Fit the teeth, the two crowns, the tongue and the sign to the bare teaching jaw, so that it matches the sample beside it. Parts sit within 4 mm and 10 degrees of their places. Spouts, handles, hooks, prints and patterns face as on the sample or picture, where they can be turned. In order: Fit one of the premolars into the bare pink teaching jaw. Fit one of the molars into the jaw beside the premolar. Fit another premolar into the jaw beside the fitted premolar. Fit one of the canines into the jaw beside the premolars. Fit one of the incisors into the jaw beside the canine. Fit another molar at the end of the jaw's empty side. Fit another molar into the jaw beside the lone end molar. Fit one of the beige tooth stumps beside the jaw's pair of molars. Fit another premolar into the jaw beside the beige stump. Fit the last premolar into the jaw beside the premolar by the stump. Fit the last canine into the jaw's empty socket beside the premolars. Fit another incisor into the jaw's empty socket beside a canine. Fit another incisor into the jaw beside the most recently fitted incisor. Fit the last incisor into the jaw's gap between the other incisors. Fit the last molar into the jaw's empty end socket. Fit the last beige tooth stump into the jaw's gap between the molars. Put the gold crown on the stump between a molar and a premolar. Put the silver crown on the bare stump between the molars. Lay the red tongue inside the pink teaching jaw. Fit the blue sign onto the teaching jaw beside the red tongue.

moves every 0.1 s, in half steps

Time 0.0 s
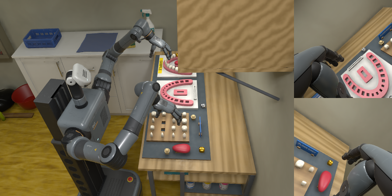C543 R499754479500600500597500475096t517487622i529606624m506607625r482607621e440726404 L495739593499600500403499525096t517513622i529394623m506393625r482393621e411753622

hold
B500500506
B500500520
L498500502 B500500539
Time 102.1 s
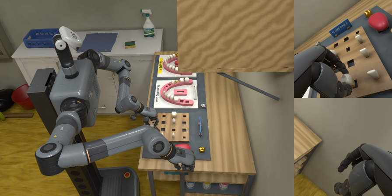C543 R511735394500600500600500501013t517526623i525566625m506544575r487540567e397683376 L476801509501600500401501485010t517473623i525437624m506456573r487460565e434756595

L517426554500514502500i499509498m500500497r500500497e492448559
L530440586500524500500m500500497r500500497e467418595
L537466607500532500500m500500497r500500497e439396609
L539488615500534500500i499509497m500500497r500500497e423384598
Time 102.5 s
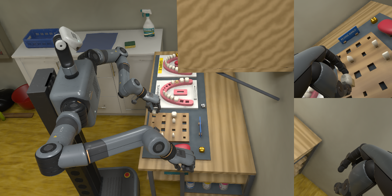C543 R511735394500600500600500501013t517526623i525566625m506544575r487540567e397683376 L482786526500600500400500503009t516472623i525437625m506456569r487460561e427739613

L541498618500534500500e418376579
L541500616500534500500t502491498m500500497r500499497e426376555
L543500616500534500500e438382534
L543500616500536500500e454398516
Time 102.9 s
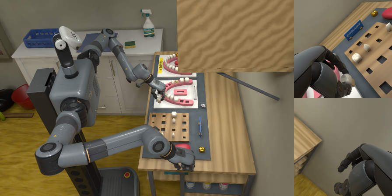C543 R511735394500600500600500501013t517526623i525566625m506544575r487540567e398683376 L491786552499600500404499529009t516473623i525437625m506456566r487459558e412713626

R500500500 L542498614500534498500m500499498r500499499e468420505
L542498612500532498500e487438497
L538498604500530500500e497458496
L534498595500526500500
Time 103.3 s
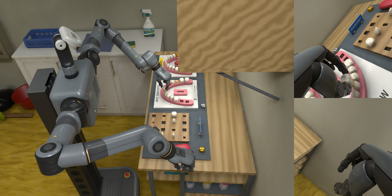C543 R511735395500600500600500501013t517526623i525566625m506544575r487540567e397683376 L500786576500600500414500551010t516473623i525437625m506455564r487458557e408698626

L531502589500526500500
L532506593502528500500
L531512588500528500500
L522528565500522500500
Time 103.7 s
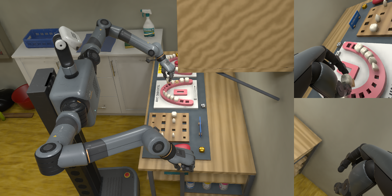C543 R511735394500600500600500501013t517526623i525566625m506544575r487540567e397683376 L507787597501600500426500567010t516473623i525437625m506455564r486458557e411700626

L515540542500514500500
R500500500 L506534519
L499524504t503490498r500499500
L498512500
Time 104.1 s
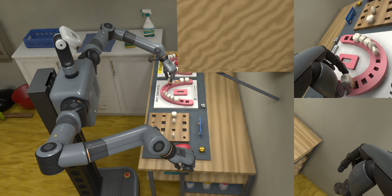C543 R511735395500600500600500501013t517526623i525566625m506544575r487540567e398683376 L509795602500600499431501572010t516473623i525437625m506455564r486458557e415706625

hold
hold
hold
L500504500500496502500
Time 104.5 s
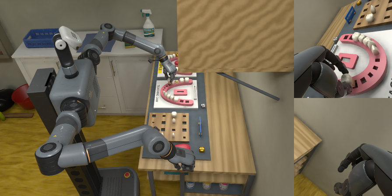C543 R511735395500600500600500501013t517526623i525566625m506544575r487540567e398683376 L509795602501600500430501572010t517472623i525437625m506455564r486457557e415707625

L500506498500494502500
L500510498500494500500
L500510500
L500512500
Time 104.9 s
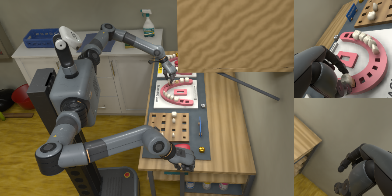C543 R511735394500600500600500501013t517526623i525566625m506544575r487540567e398683376 L509797602500600500428500569010t517472623i525437625m506455564r486457557e415707625

L500510500
hold
hold
L498512500t503489497i499511496
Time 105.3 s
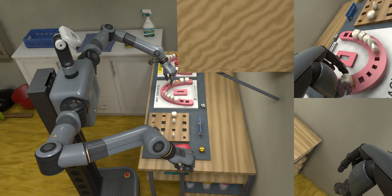C543 R511735394500600500600500501013t517526623i525566625m506544575r487540567e398683376 L509798602500600500428500569010t517472623i525437625m506455564r486457557e415708625

L500522500t503486496i499513495
L500526500500498500500
L498528502t503485496
L498526500i499512496
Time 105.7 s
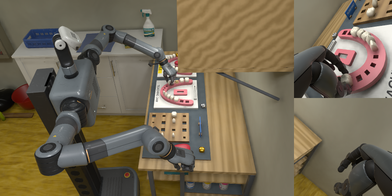C543 R511735394500600500600500501013t517526623i525566625m506544575r487540567e398683376 L509802602500600500427500569009t517472623i525438624m506455564r486457557e416710625

L500522500
hold
L500516500
R504500501 L500510500
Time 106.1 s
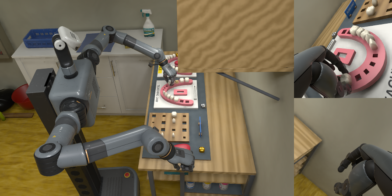C543 R511735394500600500600500501013t517526623i525566625m506544575r487540567e398683376 L509803602501600500427500568009t516472623i525438624m506455564r486457557e416711625

L500502500
L500500500
hold
hold
R500500502 L498500500t502489497i499510497
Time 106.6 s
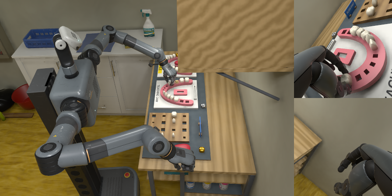C543 R511735394500600500600500501013t517526623i525566625m506544575r487540567e397683376 L509802602500600500427500568009t517472623i525437624m506455564r486457557e416710625

Lt501496499i500503499
L500498500t500501500i500499500
L500496500t500501500i500499500
L500484500t500502500i500499500
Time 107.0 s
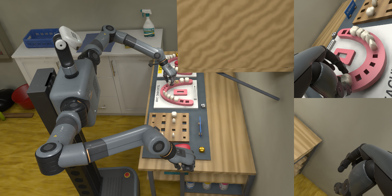C543 R511735395500600500600500501013t517526623i525566625m506544575r487540567e398683376 L509802602500600500427500569012t516474623i525435624m506455564r486457557e416710625

L500468498500498500500t500502500i500498500
L501446484500494500500t500505500i500494500m500500502r500501501
L501434465500488500500i501493500m500501505r500501505
L499454439500480502500t501504500m500500506
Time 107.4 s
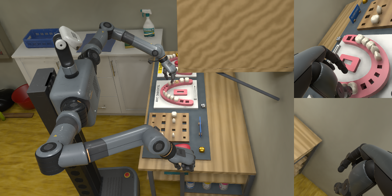C543 R511735395500600500600500501013t517526623i525566625m506544575r487540567e398683376 L509792598500600500424500565018t516478623i526431624m506456566r487458558e413704626

L499480416500474502500m500500506r500501505
L500492404498470500500m500500506r500501505
L500498402498468498500r500501504
R500500500 L500502402498470498500m500500503r500501503
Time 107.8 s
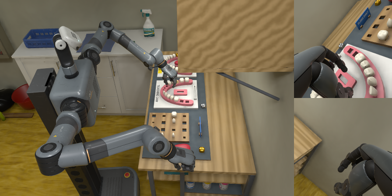C543 R511735395500600500600500501013t517526623i525566625m506544575r487540567e398683376 L509789581499600500413499550021t517480623i526428624m506456573r487459564e414704626

L500504396500466498500r500501502
L501504381500460498500i500499501m500500501
L501502371500456498500
L503502369500456498500
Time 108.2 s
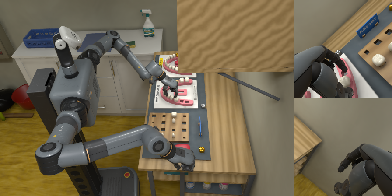C543 R511735395500600500600500501013t517526623i525566625m506544575r487540567e398683376 L508790557499600500403499524021t517480623i526427625m506456575r487460567e422721622

L503502369500458498500
L502506375500458500500
L500512392500464500500e573570409
L499524416502474500500e553548423
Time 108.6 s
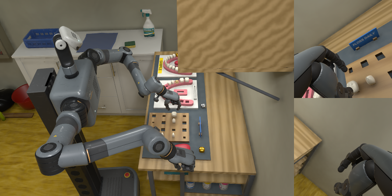C543 R511735394500600500600500501013t517526623i525566625m506544575r487540567e398683376 L509791526500600500401500489022t517480623i526427625m506456575r487460567e439741604

L499532447502482500500
L499530478
L499520496
L498510500
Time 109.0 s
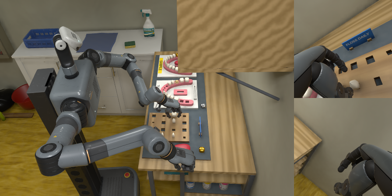C543 R511735394500600500600500501013t517526623i525566625m506544575r487540567e397683376 L509797519500600501402501481022t517480623i526427625m506456575r487460567e443746596

hold
hold
hold
L500516502t500496500i500507499
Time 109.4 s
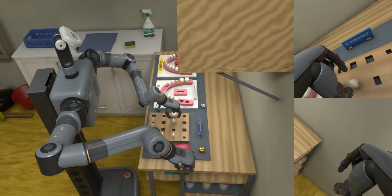C543 R511735394500600500600500501013t517526623i525566625m506544575r487540567e398683376 L509797519500600501402500481022t517480623i526427625m506456575r487460567e443747596

L498532502498502500500
L498536502
L500530502t500497500i500504500
L500522500i500503500
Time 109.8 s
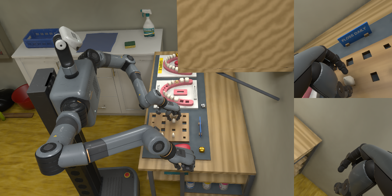C543 R511735395500600500600500501013t517526623i525566625m506544575r487540567e398683376 L509803519500600500402500482015t517476623i525434624m506456575r487460567e441749596

L500512500t500497500i500503500
Lt500497500i500504500
Lt500497500
Lt500497500i500504500
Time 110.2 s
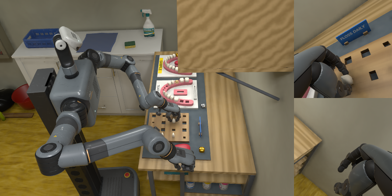C543 R511735394500600500600500501013t517526623i525566625m506544575r487540567e398683376 L509806519500600500402500482009t517473623i525438625m506456575r487460567e441749595

L500496500t500497500i500504500
L500486500t500499500i500502499
L500468502500502500500t500495499i499505498m500500498r500500498e508484507
L498440511500504500500t501491498i500509497m500500497r500500497e508470519
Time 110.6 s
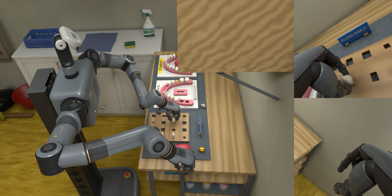C543 R511735394500600500600500501013t517526623i525566625m506544575r487540567e398683376 L509804519500600500402500482008t517472624i525439625m506456575r487460567e442748596

L497420525500506500500t501490497e499460535
L495424564500516500500t501490497i499509497m500500497r500500497
L492444606502528500500i499510497m500500497r500500497
L490470629500534500500t502491498m500500497
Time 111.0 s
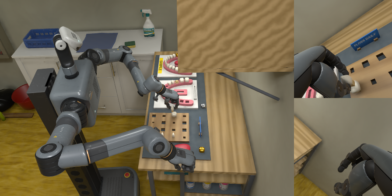C543 R511735394500600500600500501013t517526623i525566625m506544575r487540567e397683376 L508787533501600500400501495006t516470623i525440625m506456570r487460562e435736610

L490490635500536500500m500500497r500500497e406404585
L490498635500536500500e410390566
L491500633500536502500t503490498m500500497r500500497
L492500635500536502500
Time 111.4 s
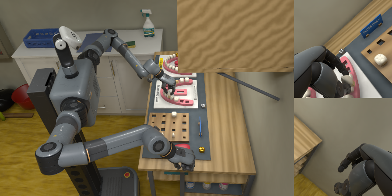C543 R511735395500600500600500501013t517526623i525566625m506544575r487540567e398683376 L506786563500600500403500523006t516471623i525441625m506456567r487460559e415714625

L493500632500536500500m500500497r500499498
R500500498 L495502620500530500500
L496504607500526500500
R500500500 L496514587500522500500m500499499r500499499
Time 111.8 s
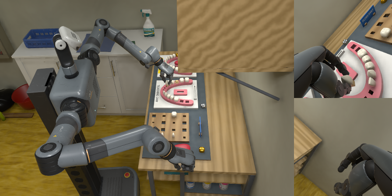C543 R511735394500600500600500501013t517526623i525566625m506544575r487540567e397683376 L504787589500600500411500545006t516471623i525441625m506456564r487459557e407698626

R500500502 L497532562500518500500
L496540540500512500500
L497534517
R500500500 L498522502
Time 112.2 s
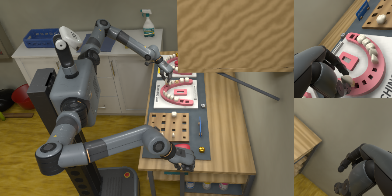C543 R511735395500600500600500501013t517526623i525566625m506544575r487540567e397683376 L504794599500600499415501553007t516471623i525441625m506455564r487458557e408700626

hold
hold
hold
L500500500
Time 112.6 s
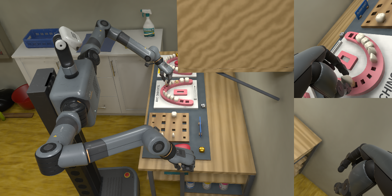C543 R511735394500600500600500501013t517526623i525566625m506544575r487540567e398683376 L504795599500600499415501553007t516471623i525441625m506455564r487458557e409701626

L500504500500498500500
L500506500498494500500
L500508500496492499500
L500512500498494498500
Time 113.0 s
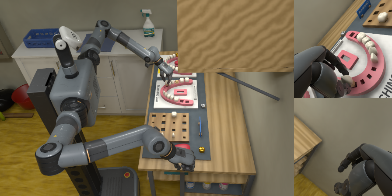C543 R511735395500600500600500501013t517526623i525566625m506544575r487540567e398683376 L504796599500600498414501551007t516471623i525441625m506455564r487458557e409701626

L500512500
L500510500
L500508502
hold
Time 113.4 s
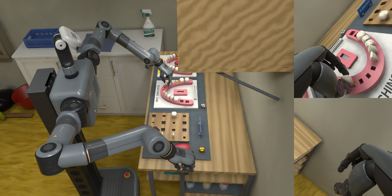C543 R511735395500600500600500501013t517526623i525566625m506544575r487540567e398683376 L504798599501600498413502549007t516471623i525441625m506455564r487458557e409703626

hold
hold
L500512500t504486497i499513495r500499500
L500522500500498500500t504486496i499514494
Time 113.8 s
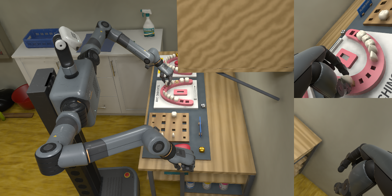C543 R511735394500600500600500501013t517526623i525566625m506544575r487540567e398683376 L504799599501600498413502549006t516471623i525441625m506455564r487458557e409703626

L498526500
L498528500
L500526500
R502500500 L500520500
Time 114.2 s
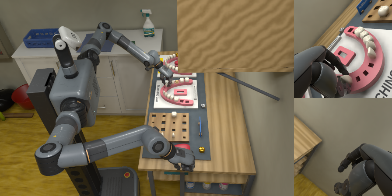C543 R511735394500600500600500501013t517526623i525566625m506544575r487540567e398683376 L504802599501600498412502548006t517471623i525441624m506455564r486457557e410706626

L500518500
hold
L500510500498500502500
L498502500
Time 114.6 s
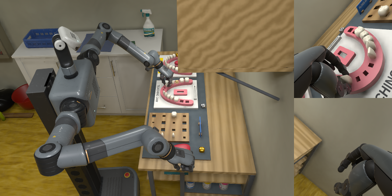C543 R511735394500600500600500501013t517526623i525566625m506544575r487540567e398683376 L504802599501600498412502548006t517471623i525442624m506455564r486457557e410706626

L500500500
hold
L498502500
L498502500
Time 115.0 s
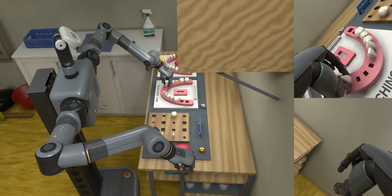C543 R511735394500600500600500501013t517526623i525566625m506544575r487540567e397683376 L504802599501600498412502548007t517471623i525442624m506455564r486457557e410705626

Lt503488497i499509497
R500500502 Lt501496499i500503499
L500500500t500501500i500499500
L500498500t500502500i500499500
L500496500t500502500i500499500
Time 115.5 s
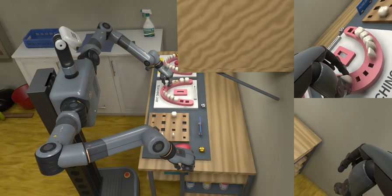C543 R511735394500600500600500501013t517526623i525566625m506544575r487540567e397683376 L504802599501600497412502548009t516473623i525439624m506455564r486457557e410705626

L500486500t500502500i500498500
L500470498t501505500i501493500m500500502r500501502
L498444490500498500500i501491500m500501505r500501505
L497428476500494500500t500503500m500502507r500502506
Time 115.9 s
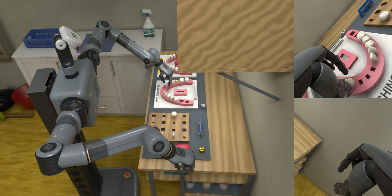C543 R511735395500600500600500501013t517526623i525566625m506544575r487540567e397683376 L504798598500600497412502548014t517476623i525435624m506455565r487458558e408701626

L493446446500490500500m500501507r500502506
L487476419500486502500m500500506r500501505
L485492401500482502500
L486500384500478500500r500500502
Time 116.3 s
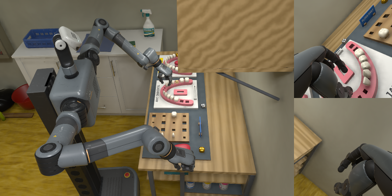C543 R511735394500600500600500501013t517526623i525566625m506544575r487540567e398683376 L501787582500600499408500538018t517478623i526430624m506456574r487460565e406699627

L486504374500476500500m500500501
L485502372500476498500r500500501e540580494
L485502372500474498500e554590483
L485504372500474500500
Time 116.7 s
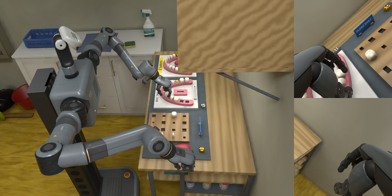C543 R511735395500600500600500501013t517526623i525566625m506544575r487540567e398683376 L498788554501600499402501520018t517478623i526430624m506456575r487460567e415717625

L483504373500476500500
L483504373500476500500
L483504373500476500500e584596413
L483506373500476500500e584582396
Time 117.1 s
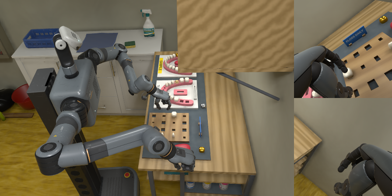C543 R511735395500600500600500501013t517526623i525566625m506544575r487540567e397683376 L494789526501600499400501501018t517478623i526430624m506456575r487460567e432740610

L484506375502476502500e578570383
L485506379502478502500e564558376
L486512393500480500500e545544386
L487526419500484500500e527532413
